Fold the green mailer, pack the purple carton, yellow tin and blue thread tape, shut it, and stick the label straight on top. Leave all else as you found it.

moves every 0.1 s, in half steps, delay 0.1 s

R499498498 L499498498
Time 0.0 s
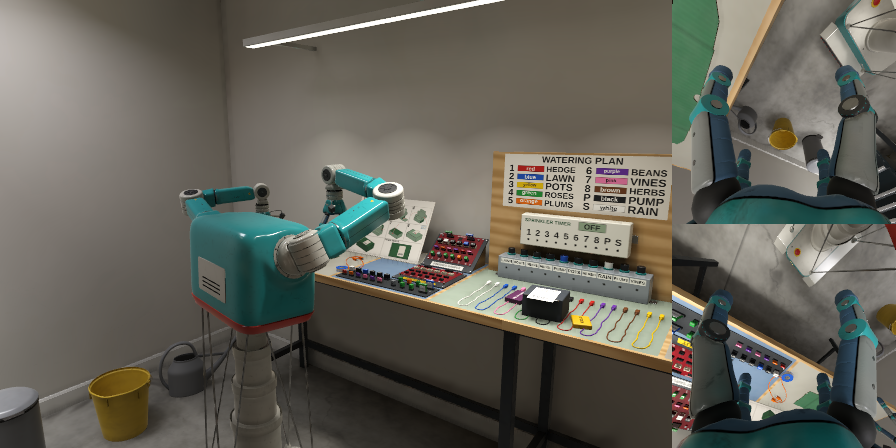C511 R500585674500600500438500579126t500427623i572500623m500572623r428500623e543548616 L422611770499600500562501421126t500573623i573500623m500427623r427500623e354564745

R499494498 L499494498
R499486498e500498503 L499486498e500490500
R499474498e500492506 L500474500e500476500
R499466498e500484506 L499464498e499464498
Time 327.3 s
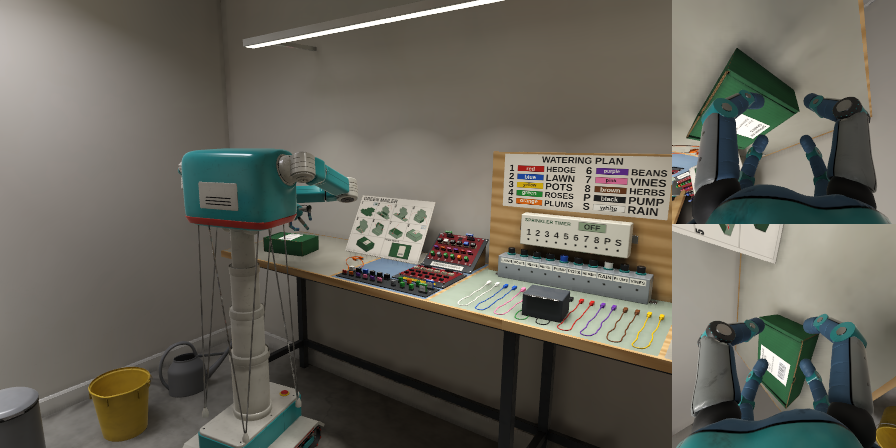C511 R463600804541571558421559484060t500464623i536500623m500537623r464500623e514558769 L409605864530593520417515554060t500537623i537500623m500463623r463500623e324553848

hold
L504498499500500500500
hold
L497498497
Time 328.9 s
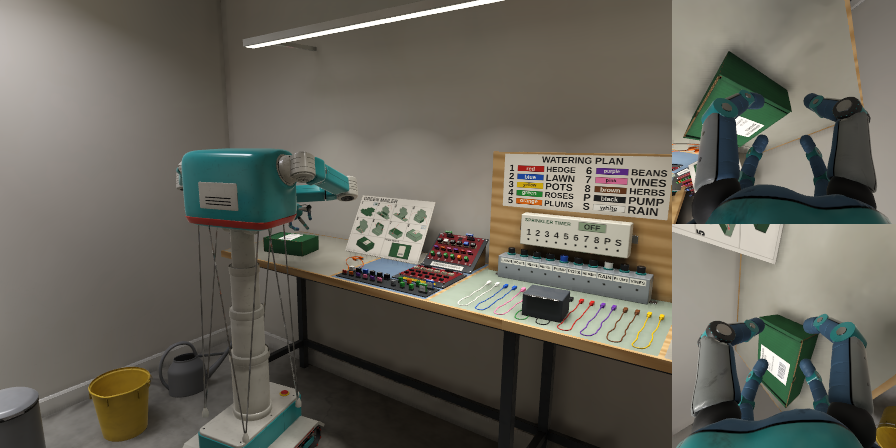C511 R463600803541571558421559484060t500464623i536500623m500537623r464500623e514557769 L407605865532593521418516555060t500537623i537500623m500463623r463500623e318552846

done
